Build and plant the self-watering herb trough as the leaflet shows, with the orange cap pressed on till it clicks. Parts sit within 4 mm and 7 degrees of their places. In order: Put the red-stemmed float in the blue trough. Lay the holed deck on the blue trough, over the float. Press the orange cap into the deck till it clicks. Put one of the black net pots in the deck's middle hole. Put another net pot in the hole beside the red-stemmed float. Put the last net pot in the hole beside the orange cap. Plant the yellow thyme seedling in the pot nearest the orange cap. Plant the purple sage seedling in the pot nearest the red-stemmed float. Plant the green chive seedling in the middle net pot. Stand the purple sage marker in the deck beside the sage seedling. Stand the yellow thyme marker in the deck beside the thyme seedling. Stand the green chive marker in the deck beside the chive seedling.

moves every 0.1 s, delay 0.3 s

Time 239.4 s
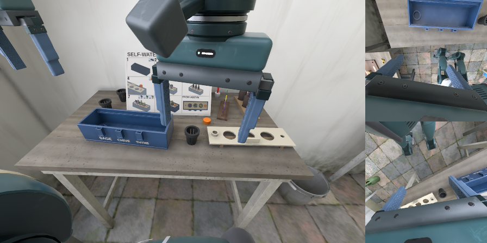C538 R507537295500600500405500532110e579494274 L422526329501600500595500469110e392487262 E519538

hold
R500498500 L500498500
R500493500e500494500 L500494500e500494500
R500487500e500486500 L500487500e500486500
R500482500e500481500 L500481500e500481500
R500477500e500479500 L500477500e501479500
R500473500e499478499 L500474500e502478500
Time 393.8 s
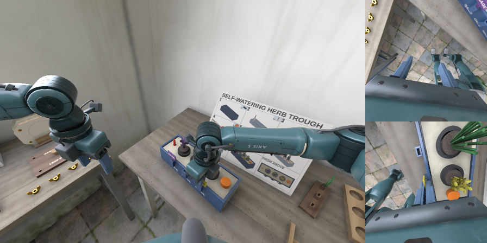C538 R516618318500600501570499571009e589556300 L442586308500600500596500472067e375527274 E504538

hold
hold
hold
hold
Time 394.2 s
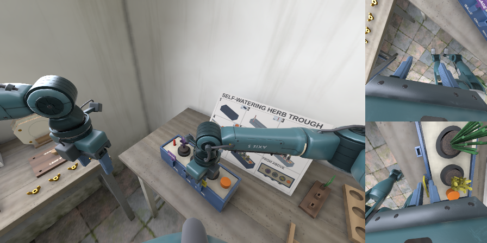C538 R516618318500600501570499571016e589556300 L442586308500600500596500472067e375527274 E504538

hold
hold
R500487500
R502473501
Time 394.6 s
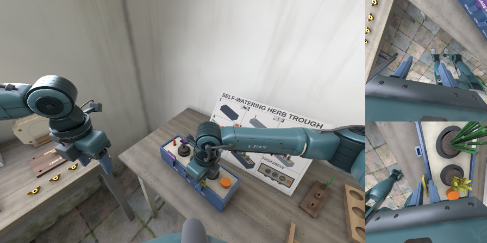C538 R516618318500600501570499571016e589556300 L442586308500600500596500472067e375527274 E504538

R513463501500498500500
R526461501500495500500
R539467501500492500500
R547477502499488500500
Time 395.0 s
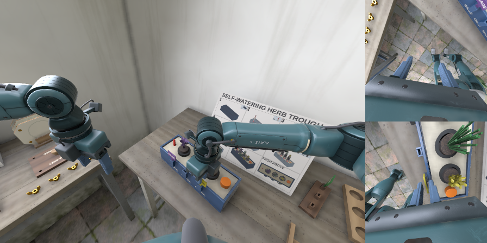C538 R517610318499600501570500571016e592551300 L442586308500600500596500472067e376527274 E504538

R550484503499484500500
R551489502500482499503
R550492502500481499500
R550495502500481499504
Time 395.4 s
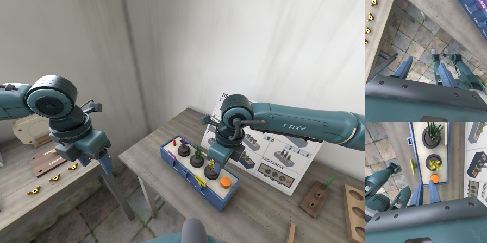C538 R534597319499600501559500581016e607545291 L442586308500600500596500472067e375527274 E504538

R550497503500481500500
R550498503500481500500
R550500502500481499500
R550502502500480499503
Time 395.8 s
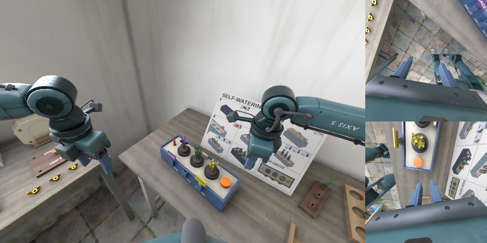C538 R557594319499600501534500594020e621544276 L442586308500600500596500472067e375527274 E504538

R550503503500480499500e515496470
R550504503500481500500
R550505503500481500500
R550506502500481499503
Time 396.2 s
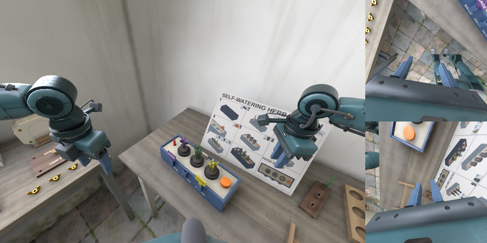C538 R579594320499600500506500600023e629543262 L442586308500600500596500472067e375527274 E504538

R550508502500481499500
R549510503500481499500
R549512503501480500500
R549514503501481500500
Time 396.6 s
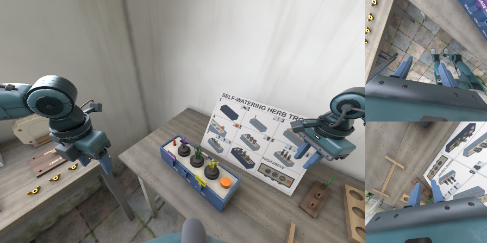C538 R601596321499600500478500597026e632543252 L442586308500600500596500472067e375527274 E504538

R549518503500484499500
R548522503500486499500
R542527502500490500500
R533529501500495500500
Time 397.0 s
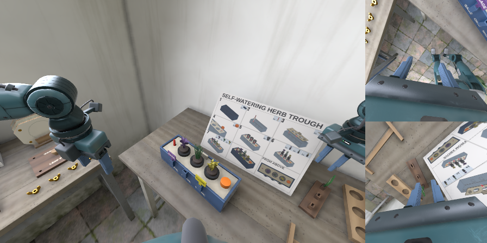C538 R622602322499600500452500588026e633544248 L442586308500600500596500472067e375527274 E504538

R520525501
R509518501
R503511501
R500506501
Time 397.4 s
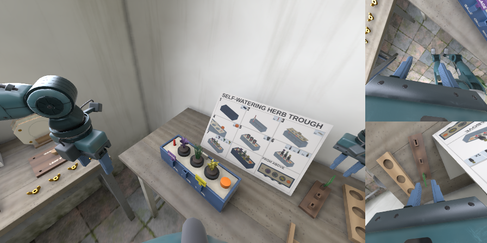C538 R639614323499600499441500581026e632546250 L442586308500600500596500472067e375527274 E504538

hold
hold
hold
R500510499e500497502
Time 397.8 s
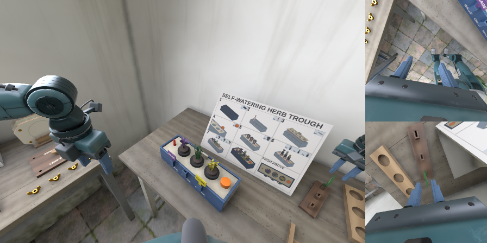C538 R641618323500600499441500581026e632547251 L442586308500600500596500472067e375527274 E504538

R499520499e499501503
R499522500
R500519500
R500513500
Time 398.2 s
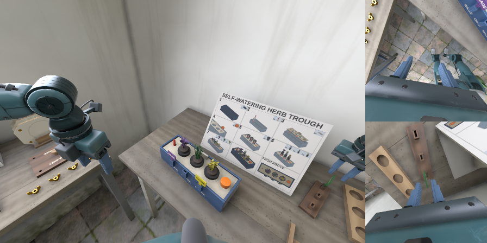C538 R641621323500600500441500581026e632547252 L442586308500600500596500472067e376527274 E504538

R500508500
R500504500
hold
hold
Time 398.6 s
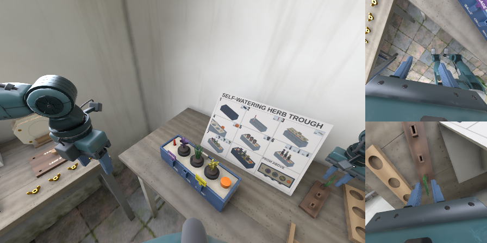C538 R640628323500600500441500581026e631549253 L442585308500600500596500472067e375527274 E504538

R500500500500500500474
hold
hold
hold
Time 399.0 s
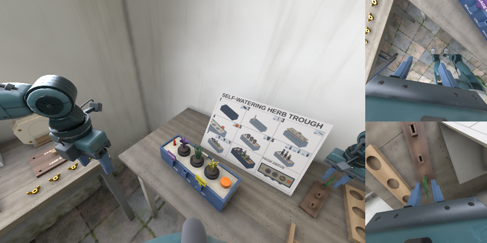C538 R640629323500600500441500581026e631549253 L442585308500600500596500472067e375527274 E504538

hold
hold
hold
hold
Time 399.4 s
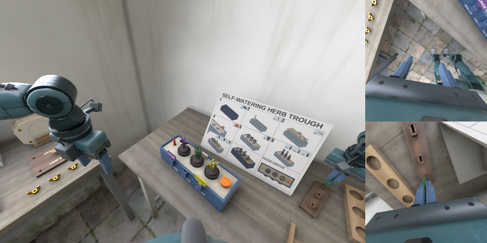C538 R640629323500600500441500581003e631549253 L442585308500600500596500472067e375527274 E504538

R500491500
R499480500
R497467500500501500500
R492458501500502500500
R482454501500504500500
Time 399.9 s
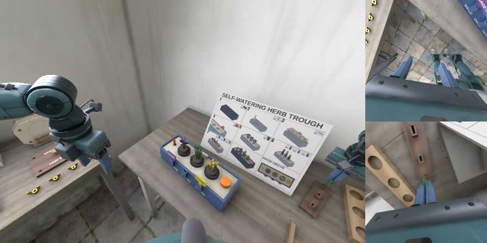C538 R640625323500600500441500581003e632548252 L442585308500600500596500472067e375527274 E504538

R472456502500507500500
R464460502500511500500
R459465502499513500500
R455470502499515500500
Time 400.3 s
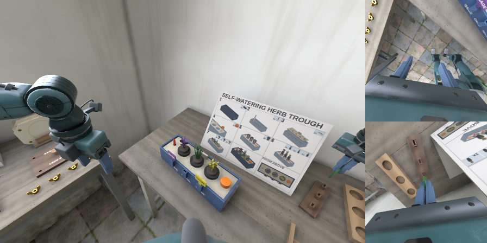C538 R633606324500600500447500585003e633544249 L442585308500600500596500472067e375527274 E504538

R452475503500516500500
R450478503500517500500e496495516
R449480503499517501500e495494520
R449483503499517501500e491495523
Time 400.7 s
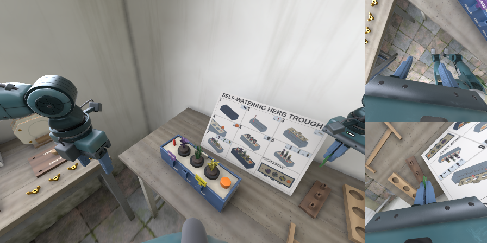C538 R613592325501600500467500594003e632542252 L442585308500600500596500472067e375527274 E504538

R448486503500517501500e489495526
R447488503500518500500
R447490503500518500500
R447492503500517500500
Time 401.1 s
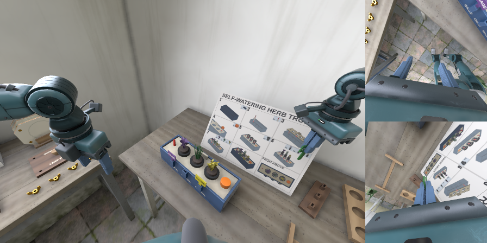C538 R591585326500600500491500600003e629540262 L442586308500600500596500472067e375527274 E504538

R446494503500517501500
R446496503500517501500
R446498503500517500500
R446500503500518500500e469495533
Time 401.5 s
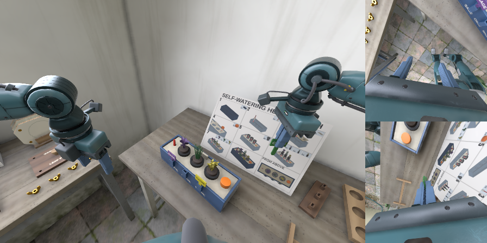C538 R567581327500600500517500598003e620538276 L442586308500600500596500472067e375527274 E504538

R446502503500518501500e468495530
R446505503500517501500
R446508503500517500500
R447513503500516500500
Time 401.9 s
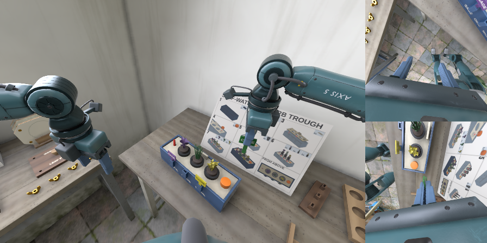C538 R544581329500600500542500591003e607537291 L442586308500600500596500472067e376527274 E504538

R448517503500515501500
R452523503500512501500
R456529503500509500500
R464534502501506500500
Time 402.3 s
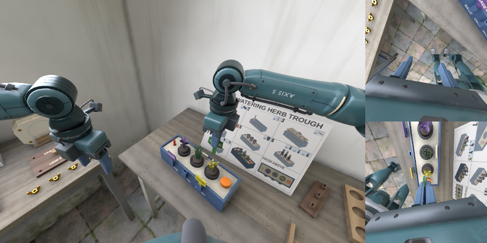C538 R520586330500600499563500578003e589538302 L442586308500600500596500472067e376527274 E504538

R474536501501504500500
R486530501
R494522501
R498513500500500501500
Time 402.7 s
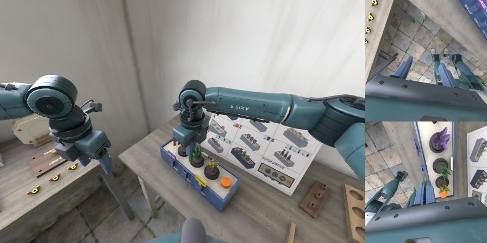C538 R505600331501600500570500571003e575545307 L442586308500600500596500472067e376527274 E504538

R500507500
hold
hold
hold
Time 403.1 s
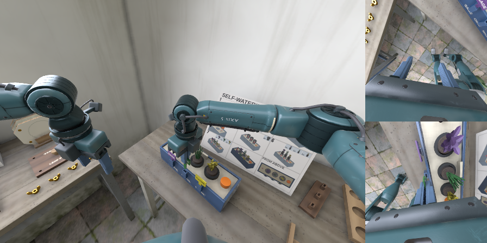C538 R503607331500600500571500571003e573548307 L442586308500600500596500472067e375527274 E504538

R500501500
R500503501500499501500
R500505501
R500504500
R500503500
hold
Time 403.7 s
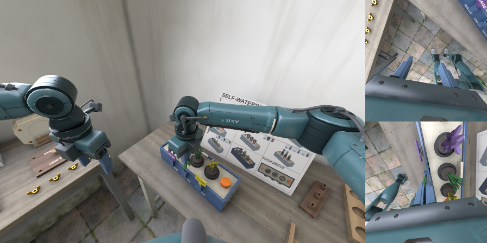C538 R503608331499600500570501571003e574549307 L442586308500600500596500472067e375527274 E504538

hold
hold
hold
R500501500
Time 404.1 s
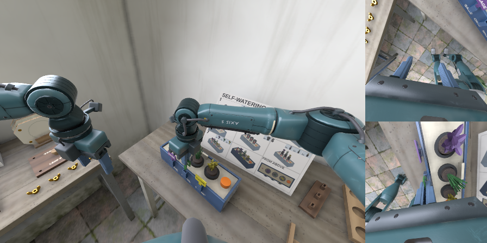C538 R503609332499600500570501571003e574550307 L442586308500600500596500472067e375527274 E504538

R500503500
R500505500
R500505500
R500505500
R500505500
R500500500
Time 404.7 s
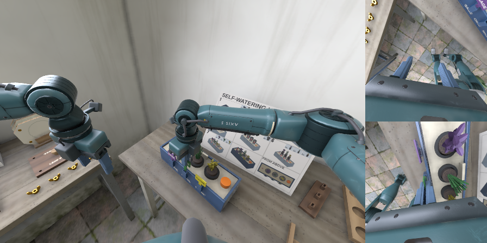C538 R503611332499600500570501571003e574550307 L442586308500600500596500472067e375527274 E504538

hold
hold
hold
hold
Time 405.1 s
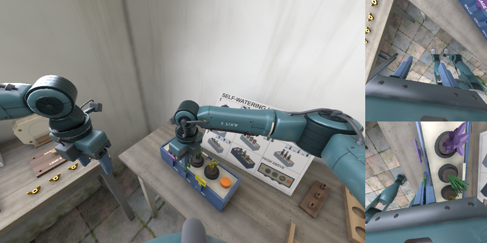C538 R503611331499600500570501571003e574550306 L442586308500600500596500472067e375527274 E504538

hold
R500497500
R500495500
R500496500
R500498500
hold
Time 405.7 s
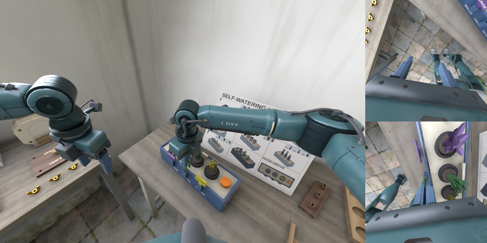C538 R503610331499600500570501571003e574550307 L442586308500600500596500472067e375527274 E504538

hold
hold
R499500500501500500500
R499501500
R499502500501500500500
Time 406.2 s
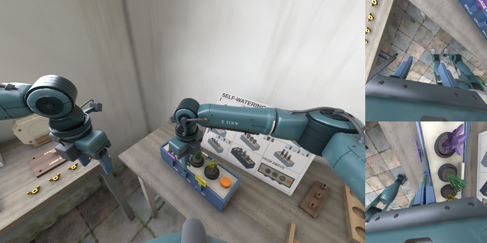C538 R503609331499600500570501571003e574550307 L442586308500600500596500472067e375527274 E504538

R500504500
R500505500
R500506500
R500506500
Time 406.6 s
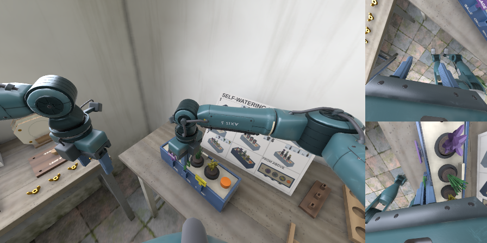C538 R503610332499600501570500571003e574550307 L442586308500600500596500472067e375527274 E504538

R500500500
hold
hold
hold
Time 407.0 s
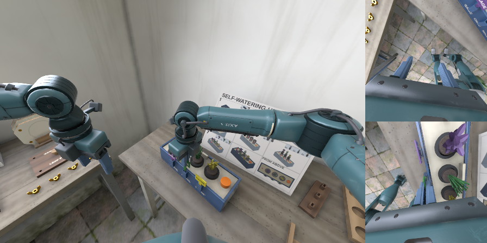C538 R503611332499600501570500571003e574550307 L442586308500600500596500472067e375527274 E504538

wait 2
R500498500
R500496500
R500496500
R500497500
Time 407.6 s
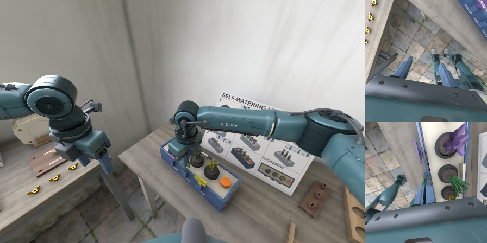C538 R503610332499600501570500571003e574550307 L442586308500600500596500472067e375527274 E504538

hold
hold
hold
R500501500
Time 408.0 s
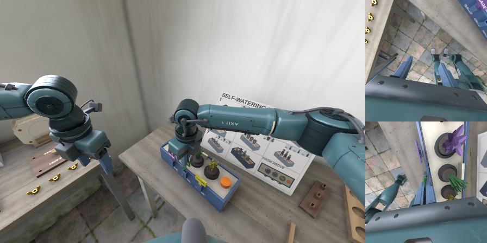C538 R503609332499600501570500571003e574550307 L442586308500600500596500472067e375527274 E504538

R500501500499500500500
R500503499
R500504499
R500505500
R500505500
R499506500
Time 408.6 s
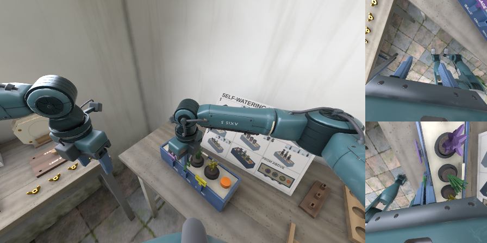C538 R503610331499600500570501571003e574550307 L442586308500600500596500472067e375527274 E504538

R499505500
R500505500
R500505500
R500506500
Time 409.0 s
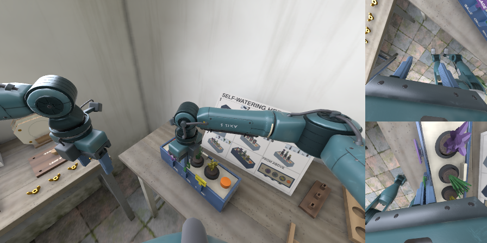C538 R503612331499600500570500571003e573551307 L442585308500600500596500472067e375527274 E504538

R500505500
R500505500
R500505500
R500506500
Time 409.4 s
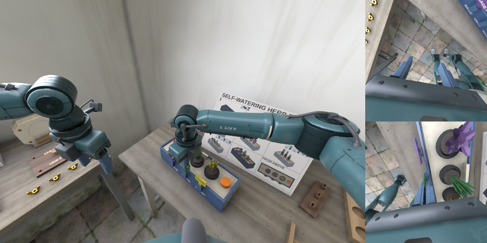C538 R503615331499600500570500571003e573553306 L442586308500600500596500472067e375527274 E504538

R500505500
R500505500
R500505501
R500504501
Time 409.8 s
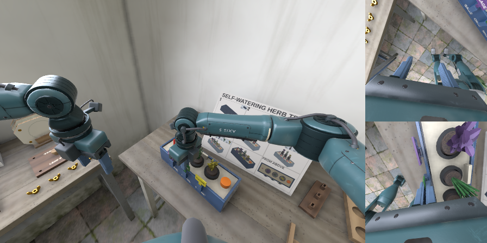C538 R503617331499600500570500571003e573554306 L442586308500600500596500472067e375527274 E504538

hold
R500500500
hold
hold
